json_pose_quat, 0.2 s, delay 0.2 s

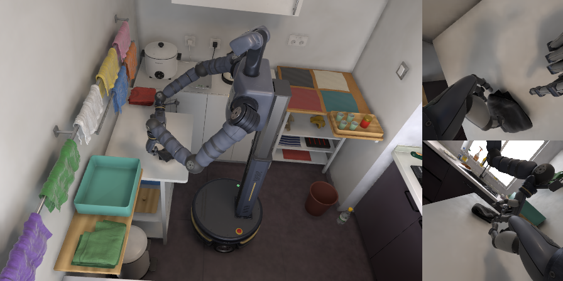R 486 -82 30, -4 37 -93, -10 92 37, 0, tips 32 78 94, 29 110 121, 5 40 64, -10 38 59, -22 37 55. L 472 69 44, -59 -11 -80, -78 -16 60, 43, tips 15 -7 124, 15 -86 125, 7 -44 72, -10 -41 64, -22 -39 58. Base. Camera 257 1202 1370, -4 -69 -73, -99 -4 9
{"right": {"position": [0.486, -0.082, 0.030], "rotation": [0.011, 0.051, -0.980, -0.190], "gripper": 0.000, "thumb": [0.032, 0.078, 0.094], "index": [0.029, 0.110, 0.121], "middle": [0.005, 0.040, 0.064], "ring": [-0.010, 0.038, 0.059], "little": [-0.022, 0.037, 0.055]}, "left": {"position": [0.472, 0.069, 0.044], "rotation": [0.242, 0.735, -0.601, -0.202], "gripper": 0.043, "thumb": [0.015, -0.007, 0.124], "index": [0.015, -0.086, 0.125], "middle": [0.007, -0.044, 0.072], "ring": [-0.010, -0.041, 0.064], "little": [-0.022, -0.039, 0.058]}, "base": [0.000, 0.000, 0.000]}

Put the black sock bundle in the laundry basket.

{"right": {"position": [0.486, -0.083, 0.030]}, "left": {"position": [0.479, 0.070, 0.045], "rotation": [0.227, 0.740, -0.605, -0.188], "gripper": 0.042, "index": [0.015, -0.085, 0.126], "middle": [0.007, -0.044, 0.073], "ring": [-0.010, -0.041, 0.065], "little": [-0.021, -0.040, 0.059]}}
